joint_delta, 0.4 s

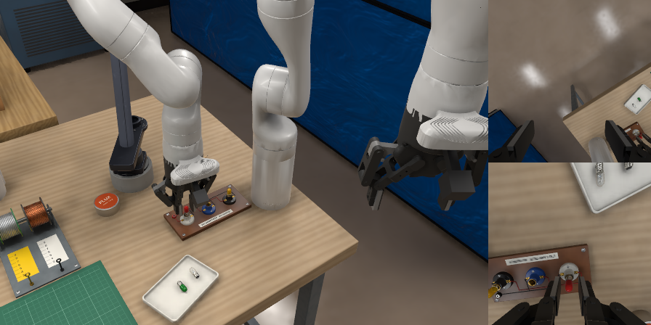R joints 65 44 -19 94 13 47 117, 147 143 63, -7 -3 -100, 44 -90 0, 23. L joints 21 12 55 93 -10 80 -145, 409 475 330, 0 0 -100, 0 -100 0, 85. Camera 842 243 748, -77 2 -64, 1 100 2

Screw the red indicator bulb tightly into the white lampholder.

R530481516532536462485500 L501499500500501499499500
